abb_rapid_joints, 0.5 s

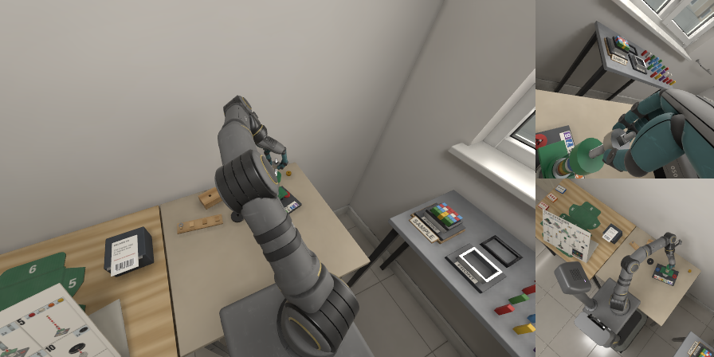R joints -24 44 -43 71 -6 93 120, 486 -112 239, 0 -4 -100, -69 -72 3, 18, tips 13 22 104, 19 54 106, 3 52 105. Torso joints 578. Base. Camera 12 127 749, 62 -27 -74, -40 -92 0
MoveAbsJ [-23.6,44.0,-42.7,70.7,-5.9,93.5,120.2], vmax, fine, tool0;
g_MoveTo 18.0;
Set_thumb [12.5,22.4,104.2];
Set_index [18.5,53.6,105.8];
Set_middle [2.8,52.4,104.8];
Set_torso [578.0];
Set_base [0.0,0.0,0.0];

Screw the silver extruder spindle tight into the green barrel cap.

MoveAbsJ [-24.8,42.5,-42.7,73.1,-7.6,90.7,118.0], vmax, fine, tool0;
g_MoveTo 23.0;
Set_thumb [12.6,19.3,104.5];
Set_index [18.8,56.5,106.2];
Set_middle [3.0,54.3,105.0];
Set_base [0.2,-0.1,0.0];
